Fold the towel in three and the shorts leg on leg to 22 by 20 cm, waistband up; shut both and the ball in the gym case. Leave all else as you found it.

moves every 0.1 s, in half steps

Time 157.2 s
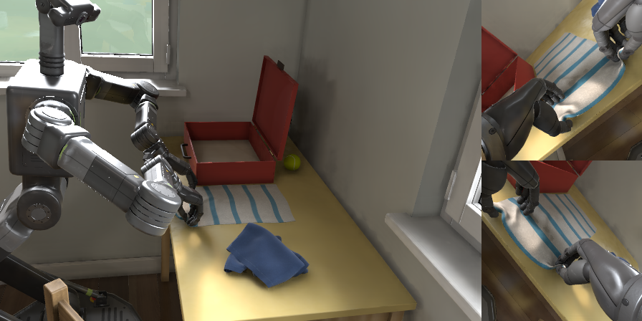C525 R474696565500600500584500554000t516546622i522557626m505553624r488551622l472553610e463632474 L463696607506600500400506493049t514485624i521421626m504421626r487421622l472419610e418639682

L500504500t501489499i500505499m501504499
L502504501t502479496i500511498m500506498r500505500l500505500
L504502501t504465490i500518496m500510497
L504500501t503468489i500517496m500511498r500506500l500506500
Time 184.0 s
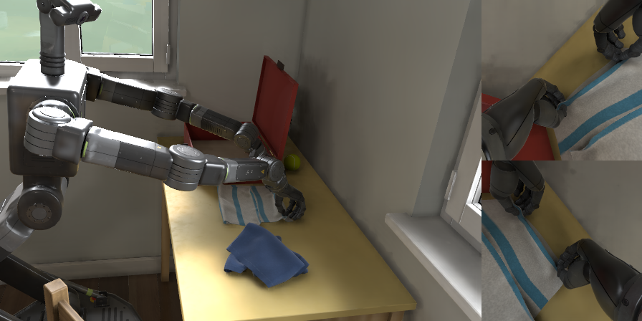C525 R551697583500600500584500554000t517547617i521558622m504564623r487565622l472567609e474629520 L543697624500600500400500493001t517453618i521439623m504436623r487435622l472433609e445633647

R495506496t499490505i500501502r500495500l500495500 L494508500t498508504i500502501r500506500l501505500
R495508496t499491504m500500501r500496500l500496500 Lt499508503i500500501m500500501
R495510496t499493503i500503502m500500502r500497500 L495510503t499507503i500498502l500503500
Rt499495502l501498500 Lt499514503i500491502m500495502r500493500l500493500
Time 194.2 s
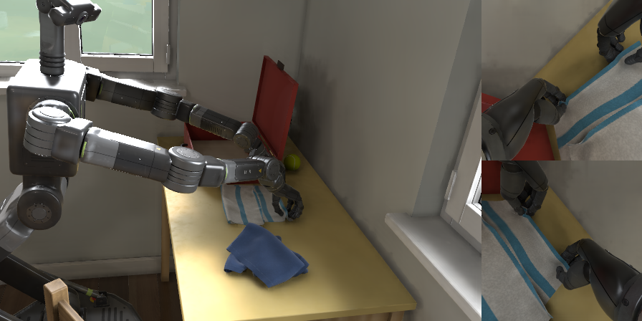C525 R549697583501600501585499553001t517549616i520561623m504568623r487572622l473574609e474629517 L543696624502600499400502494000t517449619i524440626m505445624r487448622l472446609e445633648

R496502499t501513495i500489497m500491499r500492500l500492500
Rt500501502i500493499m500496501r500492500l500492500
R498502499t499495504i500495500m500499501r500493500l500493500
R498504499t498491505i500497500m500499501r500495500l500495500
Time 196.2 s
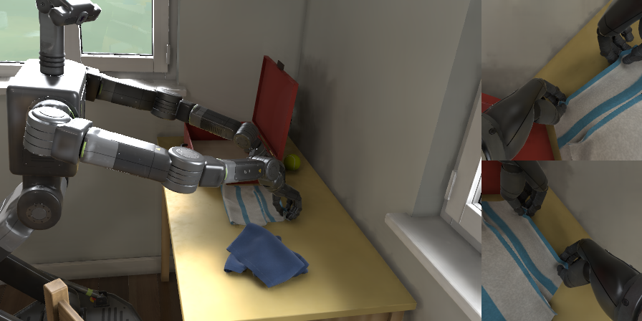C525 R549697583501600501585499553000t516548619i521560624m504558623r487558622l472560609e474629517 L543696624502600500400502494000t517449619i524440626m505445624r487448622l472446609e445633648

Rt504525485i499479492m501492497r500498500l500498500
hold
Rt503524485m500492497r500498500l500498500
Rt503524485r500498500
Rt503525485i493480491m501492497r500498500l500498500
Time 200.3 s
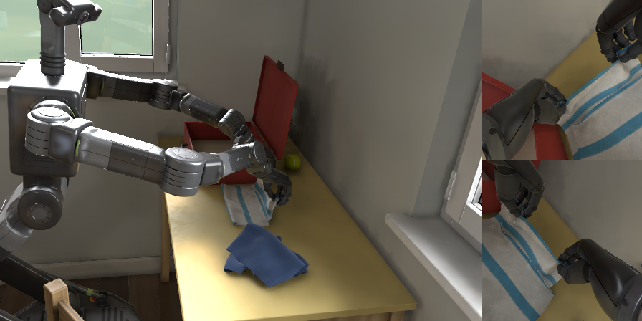C525 R540683581508600505585491552000t516551620i522561627m503555625r487551622l472553609e474622499 L533683621509600501401509493000t516449620i522439627m504446624r487449622l473447609e438629664

R469502492504502495500 L466500493500500494500
R467502492502502494500 L466502493
R467504492 L468504494501500496500
R469504492501500498500 L469504492
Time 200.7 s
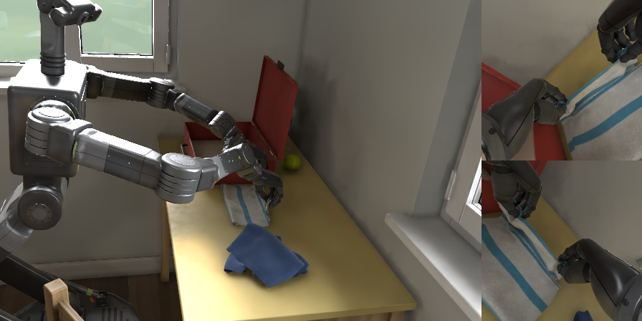C525 R534683579511599506585487551000t516551620i522561627m503555625r487551622l472553609e473624494 L527683620513599501401513493000t517449620i523439627m504446625r487449622l473447609e435630669

R473506493503500499500 L470508495
R475510494 L472510495
R476514497 L474514496
R478516495 L477516495
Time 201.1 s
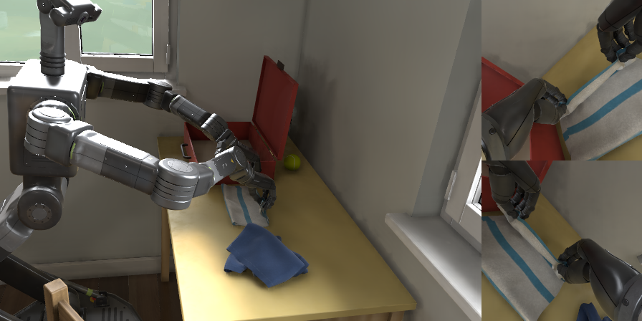C525 R530685578512599507585486551000t516551621i522561627m503555625r487551622l472553609e472626491 L522685619514599501401514493000t517449620i523439627m504446625r487449622l473447609e432632671

R478518495e497506495 L478518495
R483518495 L480518496
R484516497497500501500 L484516497
R488514498497498503500 L489514496499500502500
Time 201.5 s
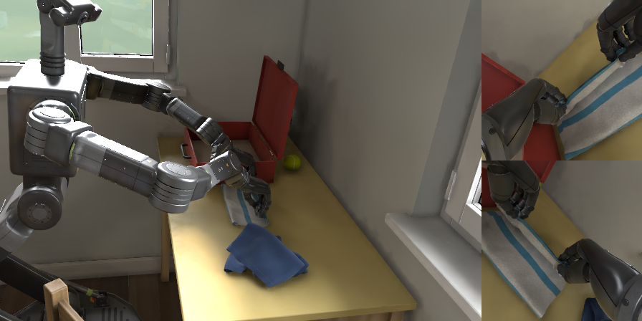C525 R526689577512599507585486551000t516551621i522561627m503555625r487551622l472553609e471627489 L518689618514599501401514493000t517449620i523439627m504446625r487449622l473447609e431635672

R490512499 L490514497499500504500
R492510499499498504500 L492510499499500504500i497516494
R494508500499498504500 L494508500501500504500
R496502499 L496502499
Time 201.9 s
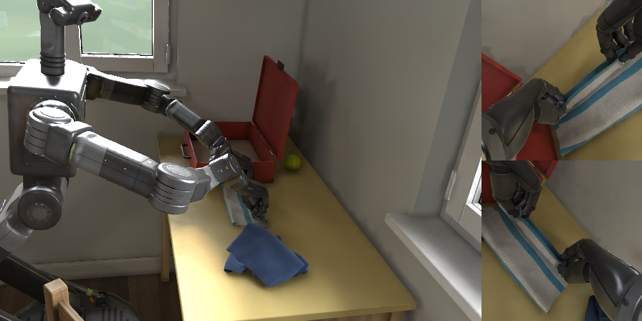C525 R525692577509599506585489552000t516551620i522561627m503555625r487551622l472553609e471628490 L516692618511599501401511493000t517449620i522439627m504446625r487449622l473447609e431636672

hold
hold
hold
R498498499497500501500t501508496m501495498 L497496501499500502500t501493497l499500500
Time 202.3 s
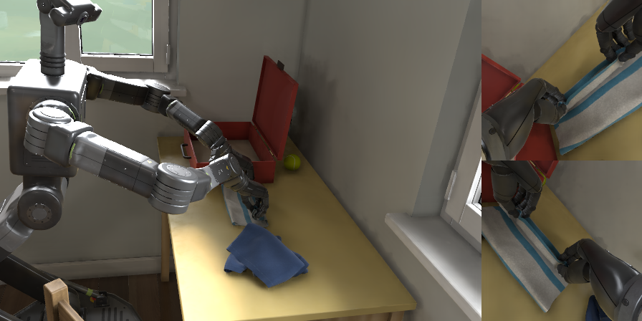C525 R524692577508599506584490553000t516551620i522561627m503555625r487551622l472553609e471628490 L516692617510599501401510493000t516449620i522439627m504446624r487449622l473447609e431636671

R498498499496498505500t500496500i499493497m501504499r499509501l498508501 L497496501498500506500t500504501i499506497m500495500r499491501l498492501
R498496499496498507500t499475504i499510499m501515500r499521501l498520502 L497496501498500508500t499525504i499490499m500481501r499478501l498483502e507486498
R498496499496498507500t499462504i499519499m501520500r500524500l500529500 L497498501499500508500t499537505i499480499m500476501r500476500l500474500
R498496499496498505500t499467503i500521500m500517501r501522499 L497498501499502508500t499533503i500479500m501483501r501479499
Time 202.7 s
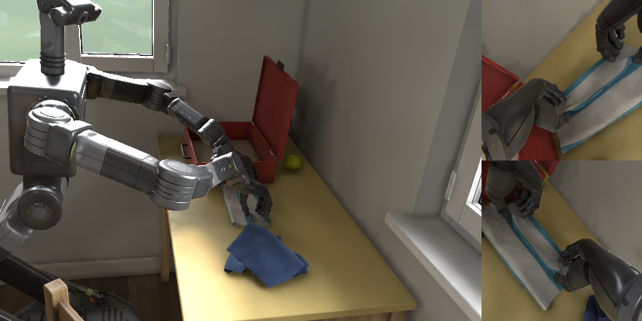C525 R524692577504600503584495554036t515523625i521575626m504572625r487573622l471578611e472626491 L516692618505600500400505493037t516477625i521425626m504426626r487426623l471425611e432634671

R496498499496498505500t500482500m500513500r501511499l502511498 L498496499499502508500t499518501m500489500r501489499
R498496499496498507500i500504500r501506499 L498494499498500508500i500497500r500494499l501494499
R498496499496498507500r500502500l501501499 L496496499500500506500
R498496499494498506500 L496498501500500506500m500499500r500499500
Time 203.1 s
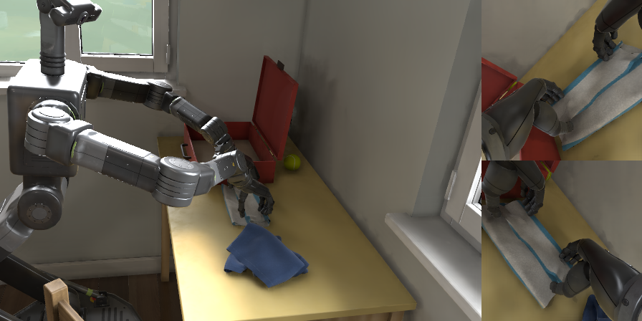C525 R524692577499600500583500555055t515512624i521582626m504582625r488582622l472584609e472625492 L515692618500600500400500494055t515489625i521418625m504418626r487418622l472416609e433633670

R496498499494498504500 L497498501499500508500
L497496501
R498498499499500502500
hold
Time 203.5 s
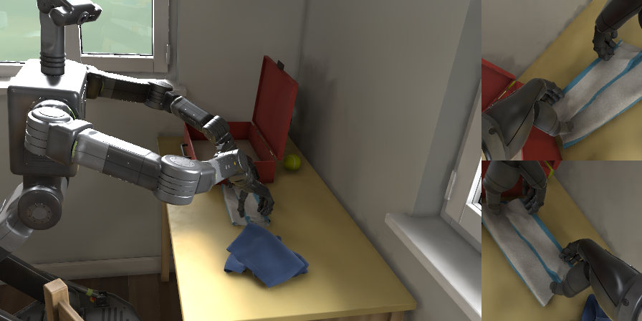C525 R524692577497600498583503556056t515511624i521582626m504582625r487583622l473584609e473624494 L515692618497600499400497494055t515489625i521418626m504418626r487418622l472416609e433632670

hold
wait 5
R498496499499500502500 L496498499499500502500
R499496497497500503500 L492498498501500504500
R499496497497500503500 L489498496501498504500
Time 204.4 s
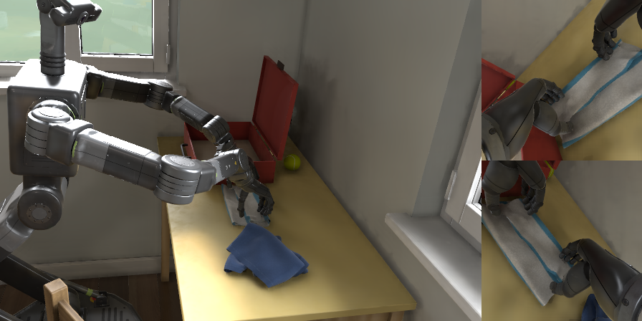C525 R524692576496600497583505555056t515511624i521582626m504582625r487583622l473584609e473624494 L514692618495600499400495494055t515489625i521418626m504418626r487418622l472416609e433632670

R497498497496500505500 L486498498500498506500
R497496497496500507500 L486498498499498508500
R499496497496500507500 L486496498499498508500
R499496497496500505500 L489496496500498506500
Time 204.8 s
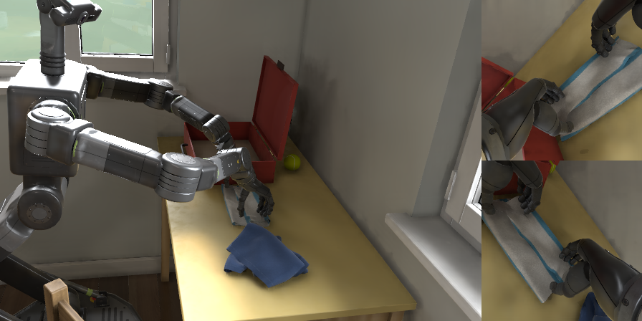C525 R523692576492599494583510555056t515511624i521582626m504582625r487583622l473584609e473623495 L512692617490600499401490492055t515489625i521418626m504418626r487418622l472416609e434631669

L489496496
R499496497499500502500 L492498498499500502500
L496498499499500502500
hold
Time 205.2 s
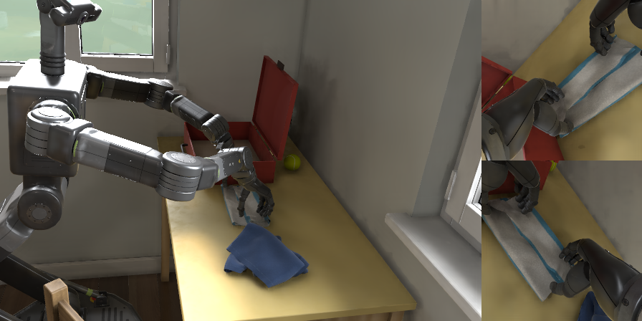C525 R523692575490599494582512555056t515511624i521582626m504582625r487583622l473584609e473623496 L511692617488599499401488492055t515489625i521418626m504418626r487418622l472416609e434631670

hold
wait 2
R498500499 L498500499
hold
R498502499
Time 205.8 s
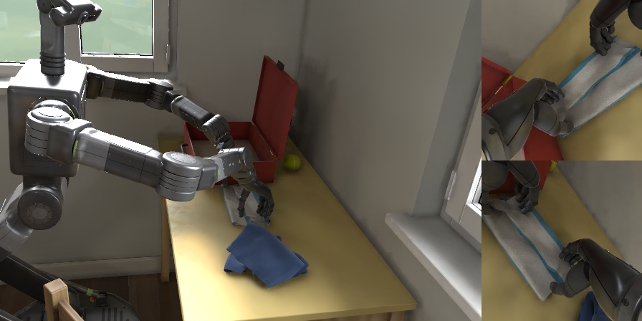C525 R523692575490599493582512555056t515511624i521582626m504582625r487583622l473584609e473623496 L511692617488599499401488492055t515489625i521418626m504418626r487418622l472416609e434631669

R497500501 L497500501
R497500501
L497500501
R498500499 L498500499
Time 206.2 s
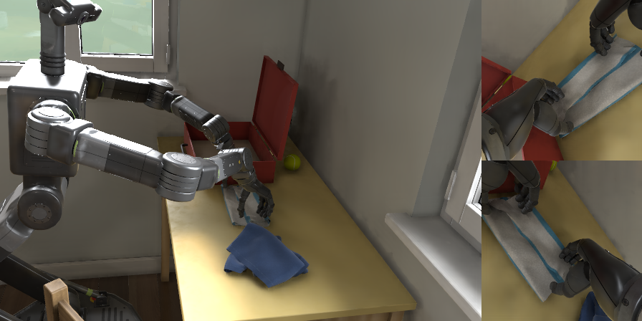C525 R523692575490599493582512555056t515511624i521582626m504582625r487583622l473584609e473623496 L511692617488599499401488492055t515489625i521418626m504418626r487418622l472416609e434632669

R498500499
R498502499 L498500499
L498500499
R498500499 L498502499
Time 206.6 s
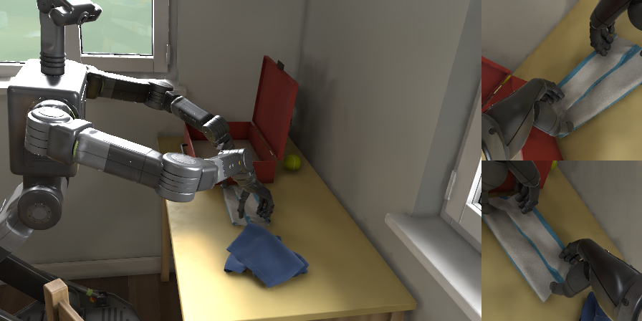C525 R523693575490599493582512555056t515511624i521582626m504582625r487583622l473584609e473624496 L511693617488599499401488492055t515489625i521418626m504418626r487418622l472416609e434632669

R498500499
hold
R498500499 L497500501
R497500501
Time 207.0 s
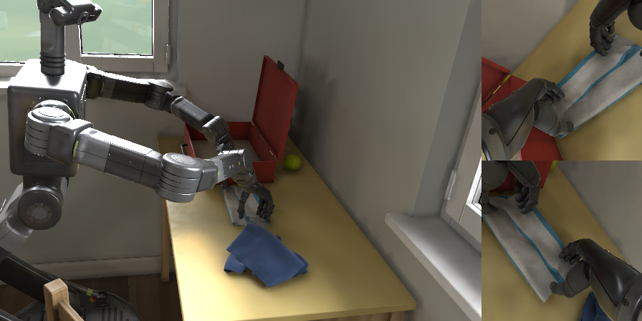C525 R523693575490599494582512555056t515511624i521582626m504582625r487583622l473584609e473624496 L511693617488599499401488492055t515489625i521418626m504418626r487418622l472416609e434632669

R497500501498500499500 L497502501
R498500499
R498500499 L498500499
R498500499 L498500499
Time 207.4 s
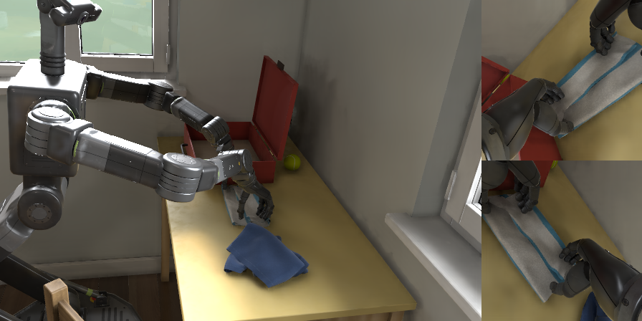C525 R523694575490599493582512555056t515511624i521582626m504582625r487583622l473584609e473624496 L510694617488599499401488492055t515489625i521418626m504418626r487418622l472416609e434632669

R498500499
R498500499 L498500499
R498502499 L498500499
hold
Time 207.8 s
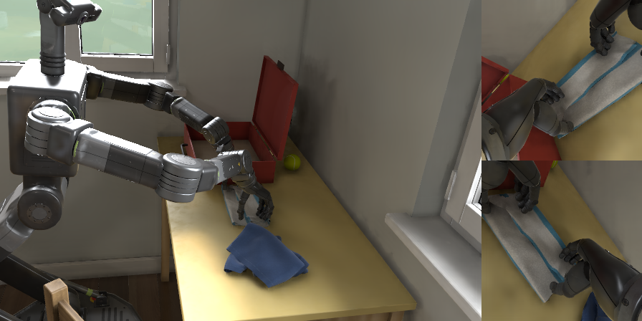C525 R523694575490599493583512555056t515511624i521582626m504582625r487583622l473584609e473624496 L510694617488599499401488492055t515489625i521418626m504418626r487418622l472416609e434633669

L498500499
R498498499 L498498499
hold
hold
Ri500499499
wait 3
R496498501i500500501m500500501 L496498499
R492498499 L492498498
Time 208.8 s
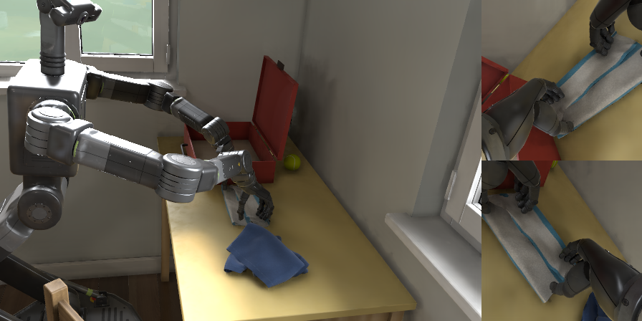C525 R523695575490599493583512555055t515511624i521582625m504582625r487583622l473584609e473624496 L510695617488599499401488492055t515489625i521418626m504418626r487418622l472416609e434633669

R486498498 L488498498
R482498496 L484498497
R482498496 L482498496
R482498496 L482498496
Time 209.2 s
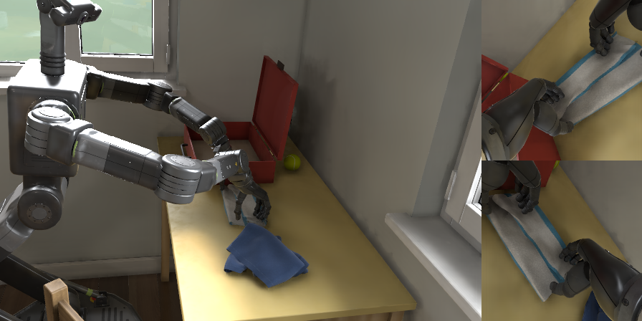C525 R521694575490599493583512555055t515511624i521582626m504582626r487583622l473584609e473624495 L508695616488599499401488492055t515489625i521418626m504418626r487418622l472416609e433633670

R483498495 L482498496
R480498496m500500499 L482498496
R480498496 L480498496
R480498496502500501500 L480496496502500501500
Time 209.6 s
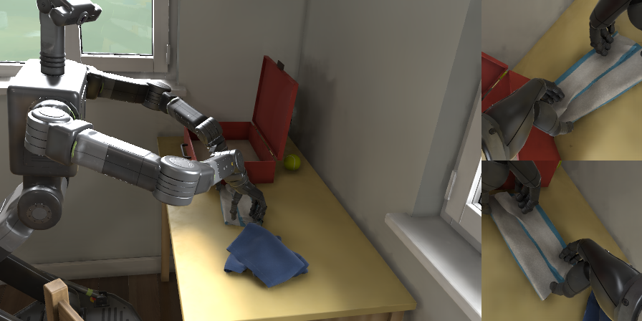C525 R517694574490599493583512555055t515511624i521581626m504582625r487583622l473584609e472624493 L505695616488599499401488492055t515489625i521418626m504418626r487418622l472416609e431633672

R482498496 L482496496
R484498497 L485498495
R486498498 L487498496
R488498498 L488498498
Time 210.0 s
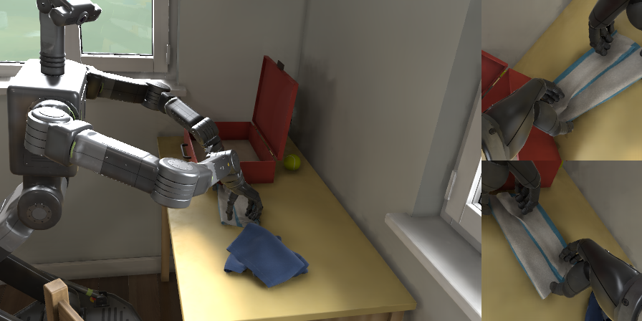C525 R514694574490599494583512555055t515511624i521581626m504582625r487583622l473584609e472625491 L502694615488599500401488492055t515489625i521418626m504418626r487418622l472416609e430634672

hold
hold
hold
R498496499 L496498499
R496494501 L492498498498500499500
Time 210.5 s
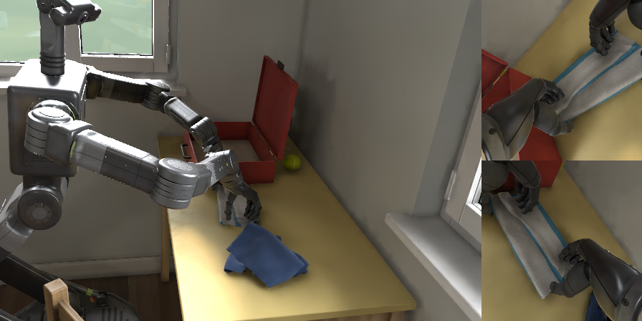C525 R513694574490599494583512555055t515511624i521581626m504582625r487583622l473584609e472625490 L501694615488599500401488492055t515489625i521418626m504418626r487418622l472416609e430634673

Ri500500499 L489498496
R494496500 L487498496
R492496499i500501500 L484498497
R488498498 L482498496
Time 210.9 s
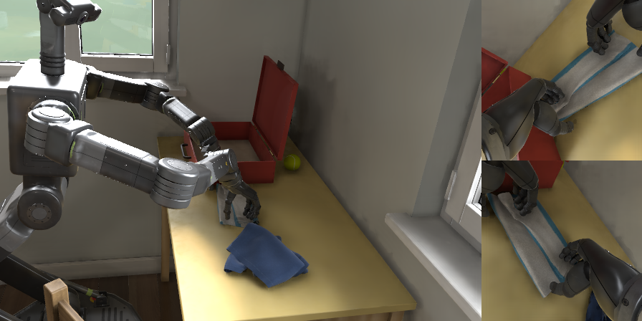C525 R513694574490599494583512555055t515511624i521582625m504582625r487583622l473584609e472625490 L499694614488599499401488492055t515489625i521418626m504418626r487418622l472416609e429634674

R487498496 L482498496
R485498495 L482498496
R484498497 L482498496
R482498498 L480498496
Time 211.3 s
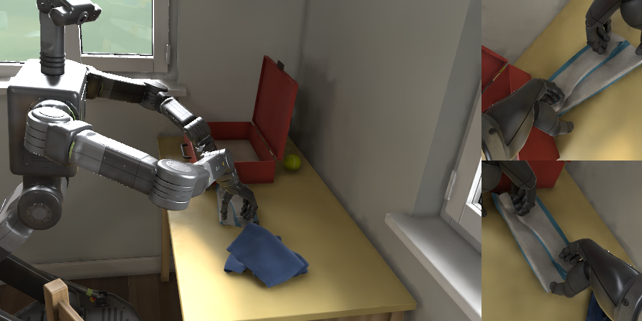C525 R510694573490599494583512555056t515511624i521582625m504582625r487583622l473584609e471625489 L495694614488599499401488492055t515489625i521418626m504418626r487418622l472416609e428635675

R480498496 L480498496
R480498496 L482498496
R478498495 L482496496e498494506
R477498495e499494496 L482498496
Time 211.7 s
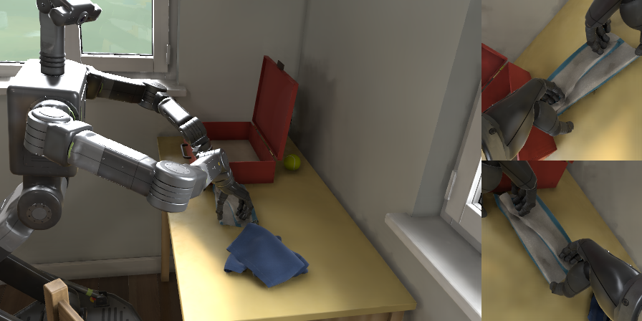C525 R506694572490599494583512555056t515511624i521582625m504582625r487583622l473584609e471625487 L492694613488599499401488492055t515489625i521418626m504418626r487418622l472416609e427635676

R477498495 L484496497
R478496495 L486498498
R480500496499500502500 L488498498
R486498498 L490498497
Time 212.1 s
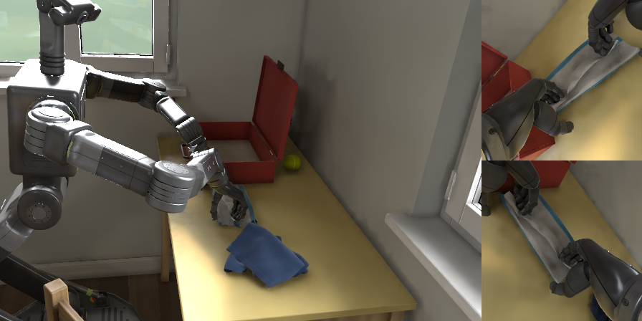C525 R502694571490599493583512555056t515511624i521582625m504582625r487583622l473584609e470625485 L489694612488599499401488492055t515489625i521418626m504418626r487418622l472416609e426634677

R490498499
hold
L498498499
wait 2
R496498499 L496498499
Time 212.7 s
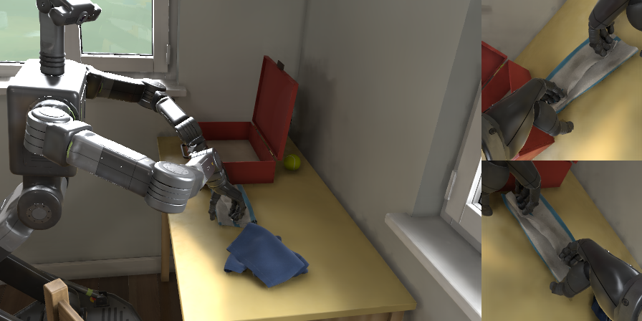C525 R501694571489599493582513555056t515511624i521582625m504582625r487583622l473584609e470625485 L489694612488599499401488492055t515489625i521418626m504418626r487418622l472416609e426634677

R494498498 L494498498
R490498497 L492498499
R488498498 L492498499
R484498497 L490498499
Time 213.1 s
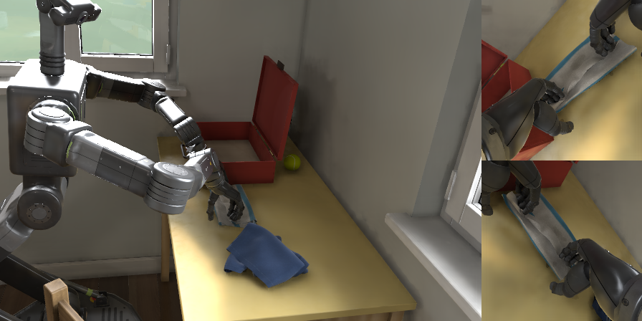C525 R499694571489599493582513555056t515511624i521582625m504582625r487583622l473584609e470625484 L487694612488599499401488492055t515489625i521418626m504418626r487418622l472416609e426635677

R482498496 L489498496
R482498496 L486498498
R480498498 L486498498
R480498496499500497500 L486498498
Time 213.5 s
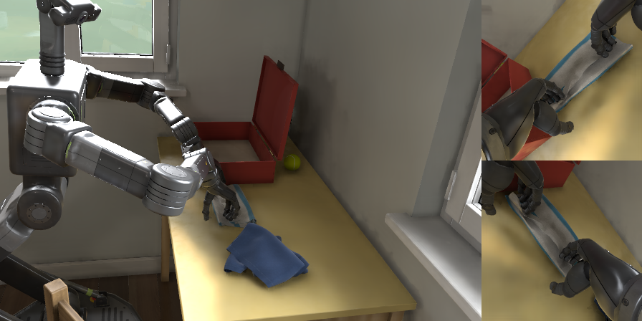C525 R496694570490599493582512555056t515511624i521582625m504582625r487583622l473584609e469625483 L485694612488599499401488492055t515489625i521418626m504418626r487418622l472416609e425635678

R480498496 L486498498
R480498496 L484498497
R480498496 L484498497
R480498496 L482498496
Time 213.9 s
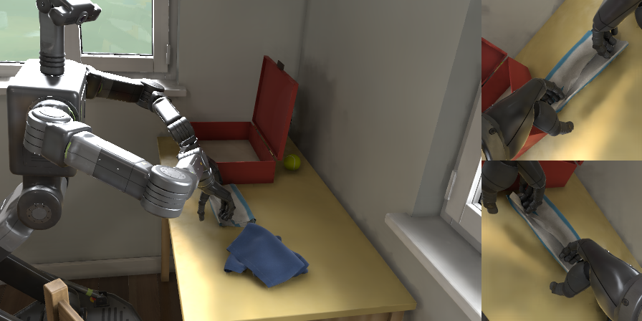C525 R492694569491599493583512555056t515511624i521582625m504582625r487583622l473584609e469626482 L482694611488599499401488492055t515489625i521418626m504418626r487418622l472416609e424635678

R478498495 L482496496
R480496496 L482496496
R482494496 L484494497
R484492497 L486492498
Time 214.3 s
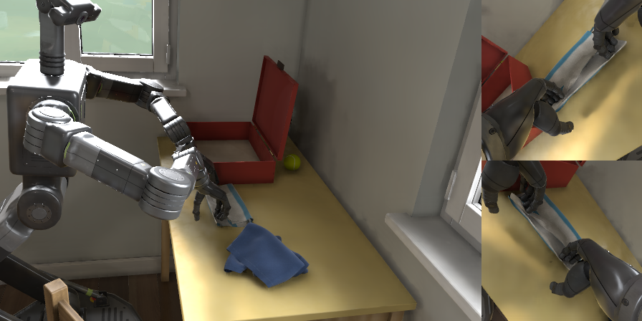C525 R489694569491599493583512555056t515511624i521582625m504582625r487583622l473584609e468626481 L479694610488599499401488491055t515489625i521418626m504418626r487418622l472416609e423636679

R485492495 L489490496
R487488494503500499500 L489488496501502498500
R489486494e499490491 L490486499
R491484495 L492484499501500496500
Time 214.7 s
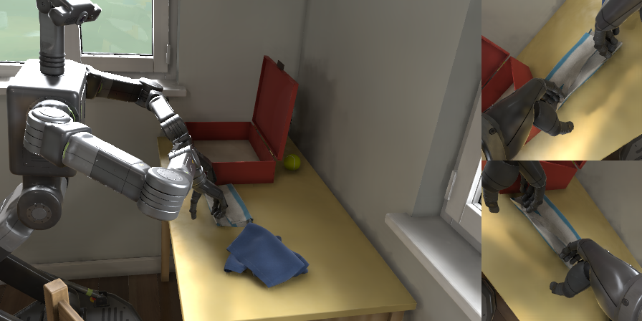C525 R487692568491599494583511555056t515511624i521582625m504582625r487583622l473584609e467625479 L477692610489599499401489492055t515489625i521418626m504418626r487418622l472416609e423635680

R493486496501500496500 L494486498
R496488494 L496488499499500496500
R497490495 L496490499
R499492497
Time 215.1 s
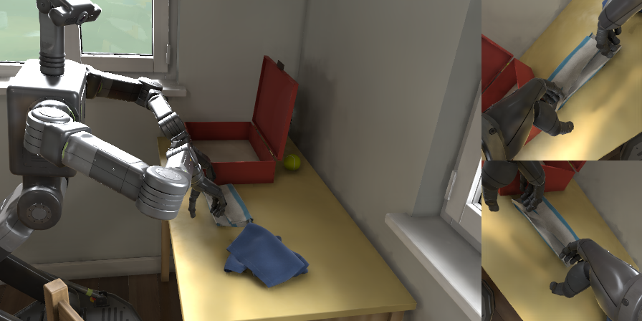C525 R486690567493600495583509555056t515511624i521582625m504582625r487583622l473584609e467624478 L477690610491600499401491492055t515489625i521418626m504418626r487418622l472416609e422635680

hold
hold
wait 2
R505496504501502498500t500503500i500499500r500498500l500499500
R513496506503504499500t500509500i500496500m500498500r500495500l500495500
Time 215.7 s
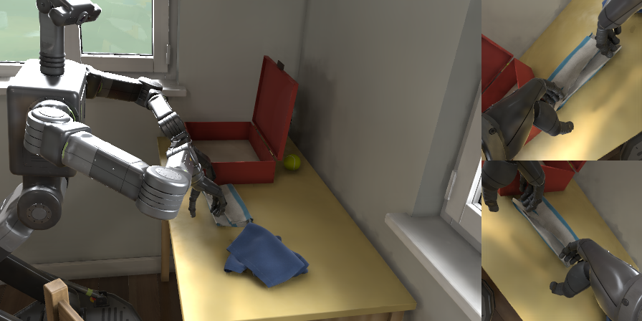C525 R487689567493600495583509555055t515512624i521582625m504582625r487582622l473584609e467624478 L477690610491600499401491492055t515489625i521418626m504418626r487418622l472416609e422635680

R520496511503506499500t500505500i500495500m500495500l500496500
R525496512501508498500t500504500i500495500r500495500l500495500
R531496516501510496500t500503500i500495500m500496500r500495500l500496500
R536496520503510497500i500495500m500496500r500494500l500494500
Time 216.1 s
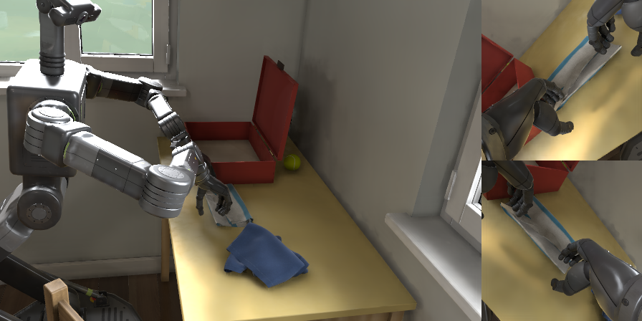C525 R492689569494600496586507551043t515519624i521576625m504577625r487576622l473577609e468625481 L477690610491600499401491492055t515489625i521418626m504418626r487418622l472416609e422635680

R538496520503512497500t500503500i500495500m500496500r500495500l500495500
R538496520501512496500t500503500i500495500m500496500r500494500l500494500
R538498520501512496500t500504500i500495500m500496500e511498531
R537500522501512496500i500495500m500496500r500495500l500495500
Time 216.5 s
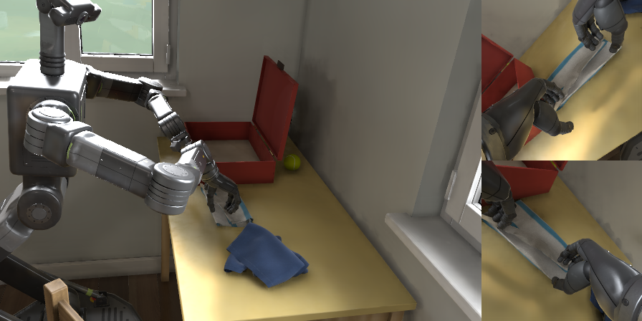C525 R500689574496600498590505544033t515522624i521569625m504572625r487568622l472570609e470625486 L477690610491600499401491492055t515489625i521418626m504418626r487418622l472416609e422635680

R537500522501512496500t500504500i500495500m500496500
R536502524501512496500t500504500i500495500m500496500r500496500l500496500 L498498499
R537504522501514496500t499504500m500496500
R533506521501514496500t499504500m500496500
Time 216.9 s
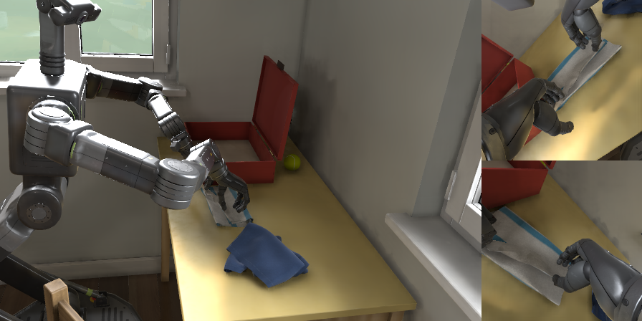C525 R508690578497600499593503536023t515527624i521563626m504567625r487564622l472566609e472626493 L477690610491600499401491492055t515489625i521418626m504418626r487418622l472416609e422635680

R527506519501512496500t500502500m500499500
R522508516501510496500t501506499i500496499m500499500
R518512510501508498500t500502500i500499500m500498500
R513512506501506498500t500505499i500497499m500499500
